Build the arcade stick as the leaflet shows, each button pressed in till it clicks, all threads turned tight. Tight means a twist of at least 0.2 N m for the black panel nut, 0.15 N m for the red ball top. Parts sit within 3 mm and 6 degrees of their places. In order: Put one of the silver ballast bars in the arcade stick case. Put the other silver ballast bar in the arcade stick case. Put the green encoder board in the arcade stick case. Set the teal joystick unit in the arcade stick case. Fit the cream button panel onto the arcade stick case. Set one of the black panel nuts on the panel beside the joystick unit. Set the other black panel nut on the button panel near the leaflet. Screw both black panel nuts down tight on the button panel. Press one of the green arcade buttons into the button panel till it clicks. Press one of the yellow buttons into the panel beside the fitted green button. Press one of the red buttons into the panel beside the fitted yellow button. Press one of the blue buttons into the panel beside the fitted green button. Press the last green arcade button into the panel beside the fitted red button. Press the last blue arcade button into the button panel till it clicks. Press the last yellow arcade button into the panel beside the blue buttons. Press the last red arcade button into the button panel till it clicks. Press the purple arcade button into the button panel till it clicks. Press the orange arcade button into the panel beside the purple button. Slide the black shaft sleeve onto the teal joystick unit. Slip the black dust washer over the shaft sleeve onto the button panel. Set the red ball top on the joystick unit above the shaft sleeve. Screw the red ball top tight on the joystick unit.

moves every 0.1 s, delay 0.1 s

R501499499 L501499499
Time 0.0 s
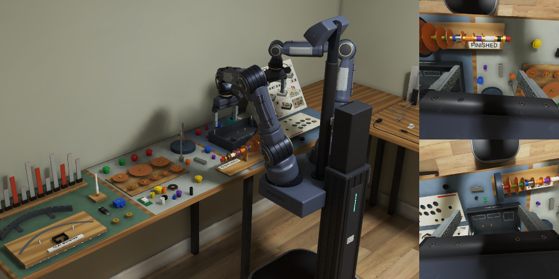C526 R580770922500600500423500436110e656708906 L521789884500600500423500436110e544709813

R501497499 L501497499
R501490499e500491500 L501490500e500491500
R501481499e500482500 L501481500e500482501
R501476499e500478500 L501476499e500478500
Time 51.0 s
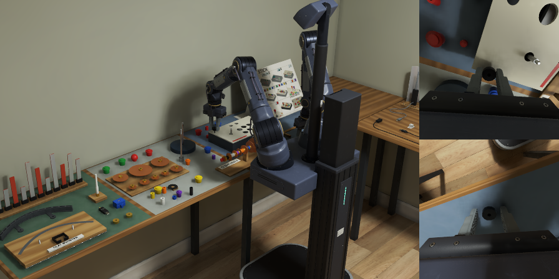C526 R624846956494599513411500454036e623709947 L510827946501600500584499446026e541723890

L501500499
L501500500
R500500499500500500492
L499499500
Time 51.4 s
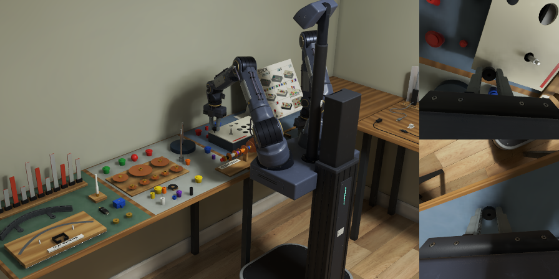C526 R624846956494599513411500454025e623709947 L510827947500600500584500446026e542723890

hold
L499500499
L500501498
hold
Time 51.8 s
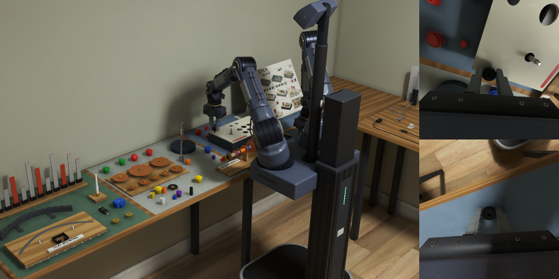C526 R624846956494599513411500454025e623709947 L510827947501600500584499446026e541723891

hold
hold
L500502499
L500504499
L500504499
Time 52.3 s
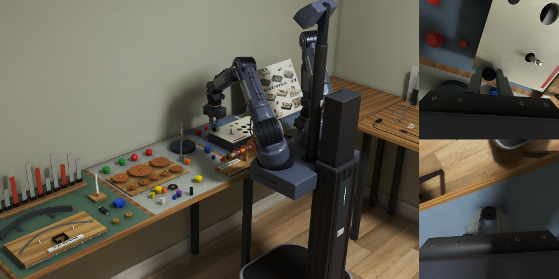C526 R624846956494599513411500454025e624709947 L510828946501600500584500446026e541724891

L500503499
hold
hold
R499487499
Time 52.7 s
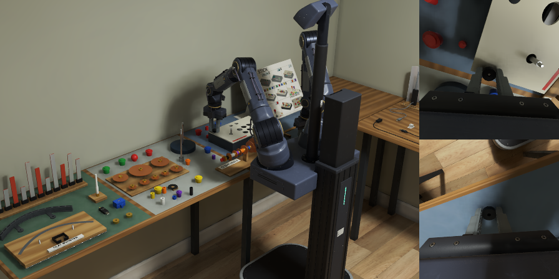C526 R624846956493599513411500454025e623709947 L510829947501600500584499446026e541724891

R496475501
R487467506
R476466512
R467469518
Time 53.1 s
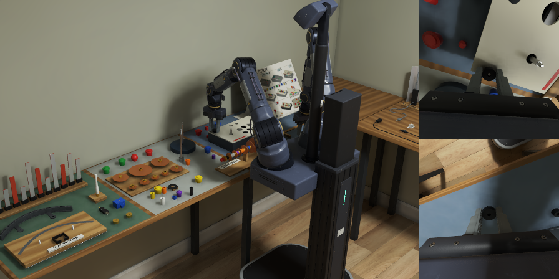C526 R622837957493599513411500454025e632702938 L510829947501600500584499446026e541724891

R461476521
R459483522
R456486523
R456489524
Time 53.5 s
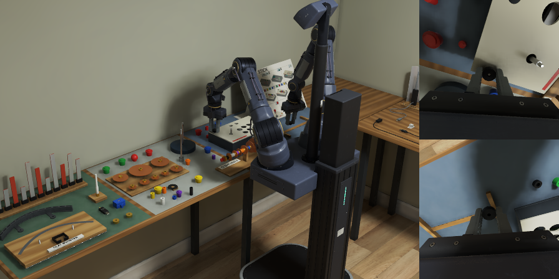C526 R606826967494599513411500454025e634698933 L510829947501600500584499446026e541725891

R456491524
R456493523
R456495523
R457496524
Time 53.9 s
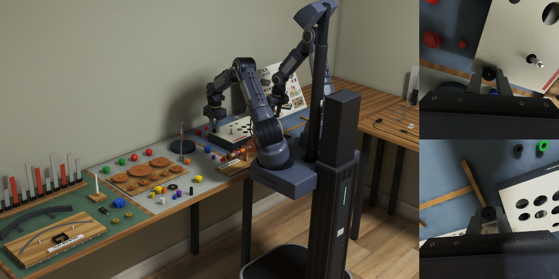C526 R587822978494599513411500454025e625702937 L510829947501600500584499446026e541724891

R457498524
R459500522
R462502521
R473505514
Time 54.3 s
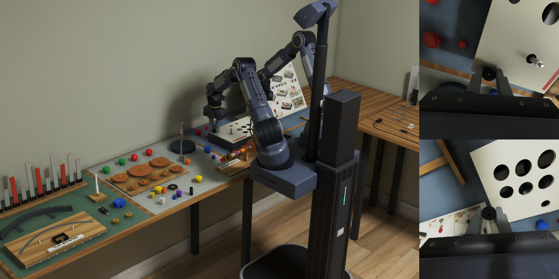C526 R568822988494599513411500454025e613709943 L510829947501600500584499446026e541724891

R485508508
R494505503
hold
hold
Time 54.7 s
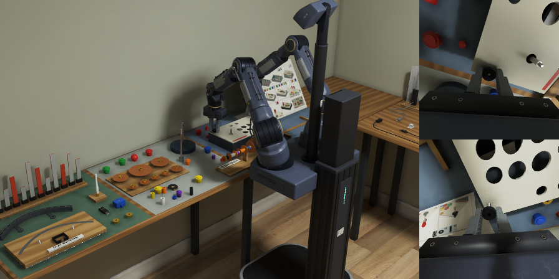C526 R560825993494599513411500454025e607714946 L510829947501600500584499446026e541724891

hold
hold
R501500498
R501501498
R500503499499500499500
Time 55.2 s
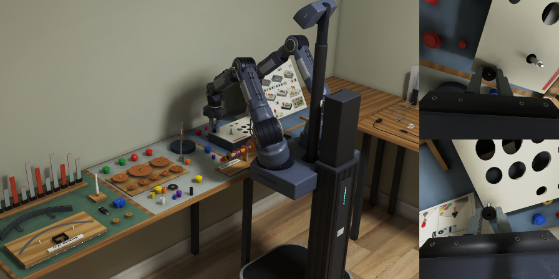C526 R560825993494599513411500454025e607714946 L510829947501600500584499446026e541724891

R499505500
R499503499500500500500
R500501497
hold
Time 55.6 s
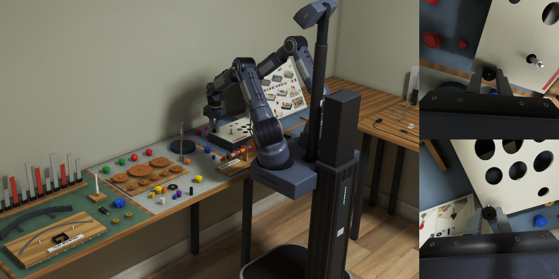C526 R560827993494599512411500454025e606715947 L510829947501600500584499446026e541724891

R501499497
R502500497
R503500498
R502500499
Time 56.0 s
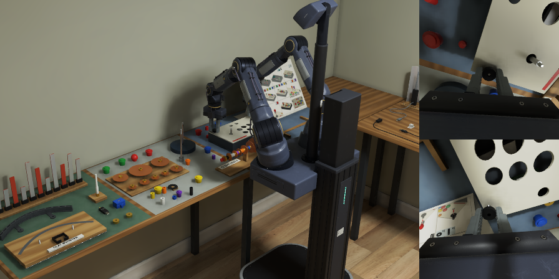C526 R560827993494599513411500454025e607715946 L510829947501600500584499446026e541724891

hold
R500500499
hold
R500500498
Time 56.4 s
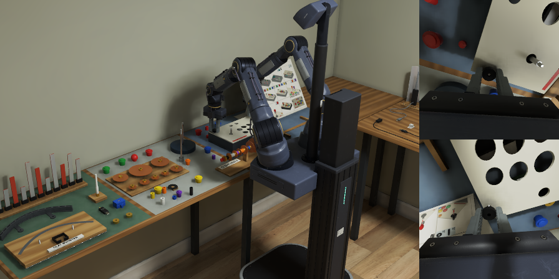C526 R560827993494599512411500454025e607715947 L510829947501600500584499446026e541724891

R500501498
hold
hold
hold
R501502498
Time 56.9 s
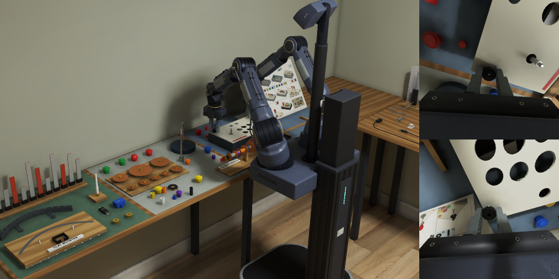C526 R560828993494599512411500454025e606716947 L510829947501600500584499446026e541724891

R500504498
R500504498
R501503498
hold
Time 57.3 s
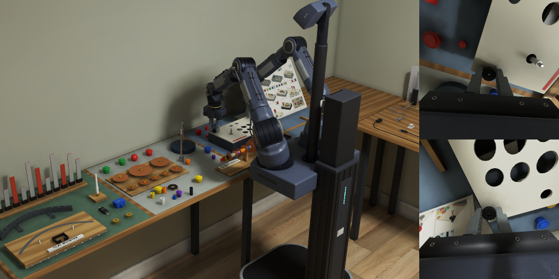C526 R560829993494599512411500454025e606716947 L510829947501600500584499446026e541724891

hold
R500499499
R500499499500500500500
hold
hold
R500499499500500500510
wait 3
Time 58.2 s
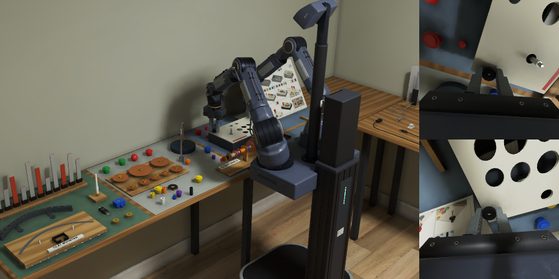C526 R560829993494599512411500454031e605717947 L510829947501600500584499446026e541724891

hold
R500499499498500499500
R500500498496500498500
R501500498495500497500
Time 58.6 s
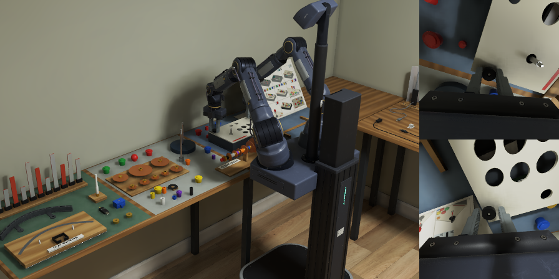C526 R560829993495599510411500454035e606717948 L510829947501600500584499446026e541724891

R501499498493500497500
R501498499494500497500
R500498499496500498500
R500499498497500498500
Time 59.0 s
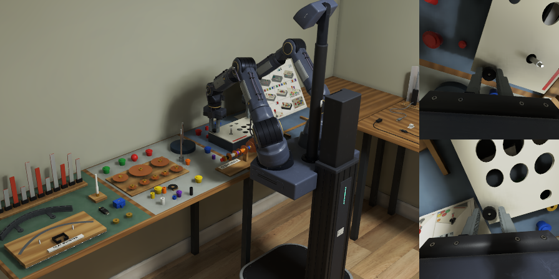C526 R560829992500600501411500454035e605720951 L510829947501600500584499446026e541724891

R500499499499500499500
hold
R500499499
R500499499500498500500
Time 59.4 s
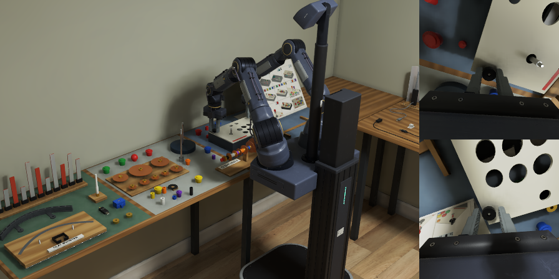C526 R560829992501600500411500454035e605721951 L510829947501600500584499446026e541724891

R500499499500481500500
R500500499500460500500
R501500499500448500500
R500499499500446500500
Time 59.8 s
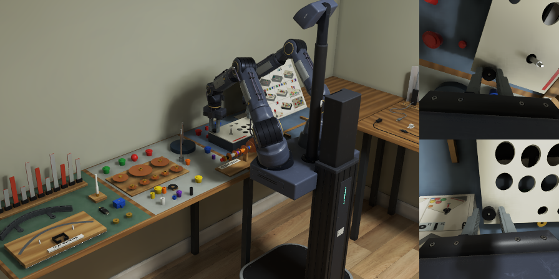C526 R560829992501600500436500424035e607721953 L510829947501600500584499446026e541724891

R500499499500444500500
R500499499500444500500
R500499499500445500500
R500499499500445500500
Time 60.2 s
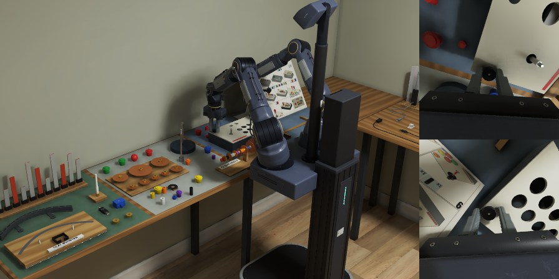C526 R560829993501600500513500401035e612723957 L510829947501600500584499446026e541724891

R500500499499444500500
R500500498499445500500
R500499499500446500500
R500499499500447501484
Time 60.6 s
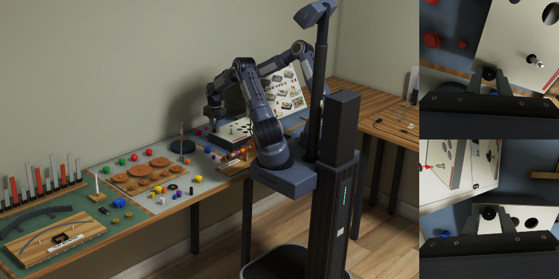C526 R560829992501600499582499443035e617727961 L510829947501600500584499446026e541724891

R500499499500457501500
R501499499500473500500
R500499499500487500500
hold
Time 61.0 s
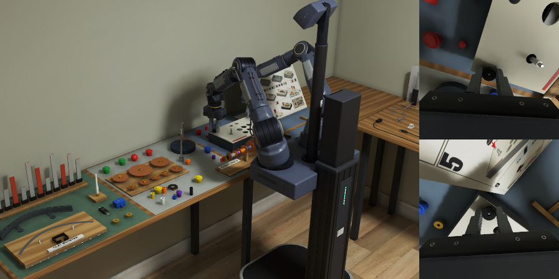C526 R560829993500600500600500494026e620729964 L510829947501600500584499446026e541724891

hold
R500499498501500500493
R500499498500500500504
R500499498500500500500
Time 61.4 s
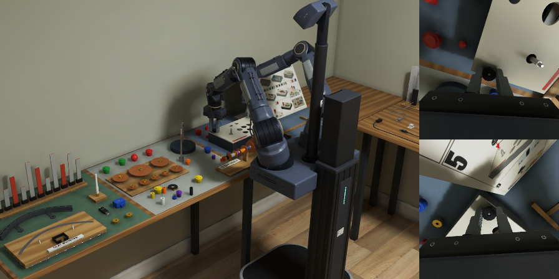C526 R560829993500600500600500495026e621729964 L510829947501600500584499446026e541724891

hold
hold
R500499498500521500500 L500501498500522500500
R500499498500542500500 L500501498500544500500
R500499498500551500500 L500501498500551500500
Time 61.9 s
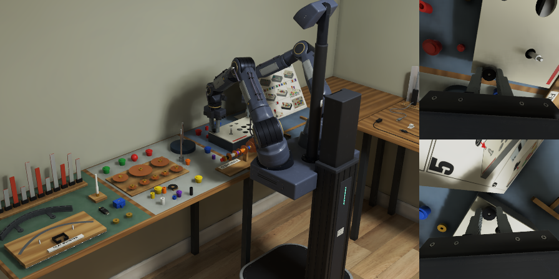C526 R560829993500600500597500475026e620728963 L510829947500600500571500430026e540724891

R500499498500551500500 L500501499500552500500
R500499498500550500500 L500501499500552500500
R500499498500551500500 L500501499501553500500
R500499498500550500500 L500501499501552500500
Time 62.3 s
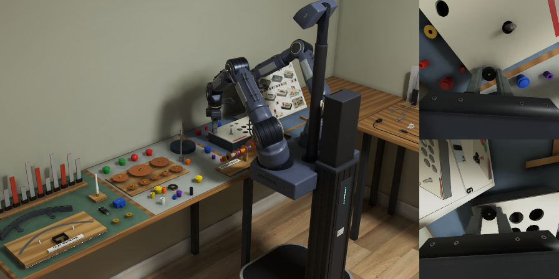C526 R560829993500600500552500415026e616725960 L510829947500600500502500400026e534724888

R500499498500551499500 L500501499500553500500
R500499498500551499500 L500501499500553500500
R500499498500550500500 L500501499501551499500
R500499498500550500500 L500501499500551499500
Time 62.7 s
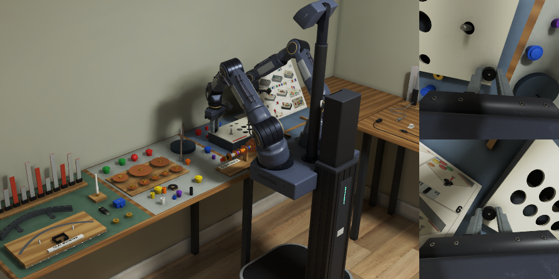C526 R561829993500600500479500402026e611723956 L510829946500600500431500428026e527725885

R500499499500550500500 L500500499500552500500
R500499499500550500500 L500500499501553500500
R500499499500551500500 L500500499501553499500
R500499499500550500500 L500500499500551500500
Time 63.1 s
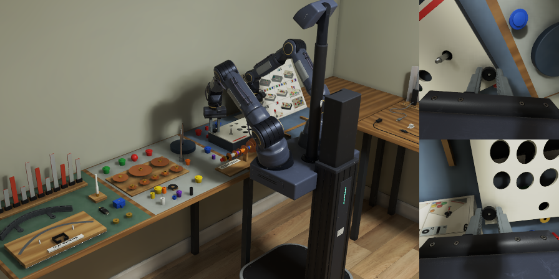C526 R560829992500600500417500444026e606721952 L510829946500600500400500498026e521727882

R500499499500550499500 L500500499500551500500
R500499499500550499500 L500500499500551499500
R500499499501551500500 L500500499500552499500
R500499499501550500500 L500500499500551499500
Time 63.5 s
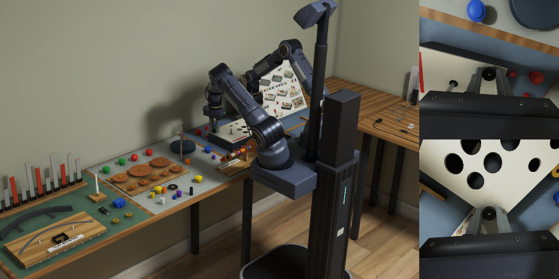C526 R560829992500600499401500516026e600720948 L510829946500600500427500568026e515730880

R500499499500550499500 L500500499500551499500
R500499499500550500500 L500500499500551500500
R501499499500551500500 L500500499500552500500
R501499499500550499500 L500500499500551499500
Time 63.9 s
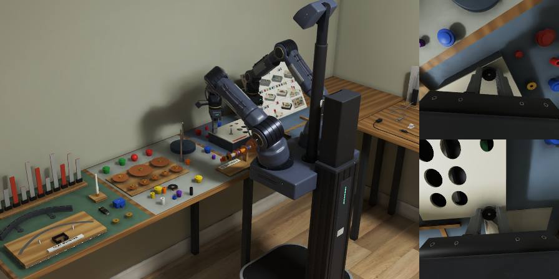C526 R560829992500600500440500580026e594720943 L510829947500600500495500600026e511733878

R501499499500550499500 L500500499500552499500
R500499499500550500500e488504491 L500500499500552500500
R500499498501551500500 L500500499501552500500
R501499498500551500500 L500500499501552500500
